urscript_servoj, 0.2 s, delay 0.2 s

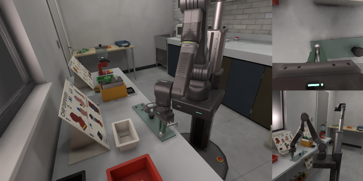R joints -7 39 111 -3 28 34, 452 -26 52, 6 -2 -100, -41 -91 0, 12. Torso joints 481. Base. Camera 923 271 564, -65 -61 -45, -65 75 -9
servoj([-0.1166, 0.6725, 1.9328, -0.0609, 0.4827, 0.5876])
rq_move(226)
set_torso([0.481])
set_base([0.000, 0.000, 0.0000])

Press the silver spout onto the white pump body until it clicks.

servoj([-0.1167, 0.6371, 1.9289, -0.0565, 0.5219, 0.5830])
rq_move(255)
set_base([0.000, 0.000, -0.0002])
